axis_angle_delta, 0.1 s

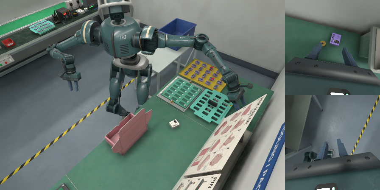R 388 -236 913, 34 4 -94, 14 -99 1, 30. L 238 837 883, 24 55 -80, 91 -42 -1, 66. Base. Camera 1033 512 1755, -63 -24 -74, -30 95 -6

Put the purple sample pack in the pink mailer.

right position: 0.0 0.0 -1.1
left position: 0.0 0.0 -0.1
base: 0.0 0.0 0.0
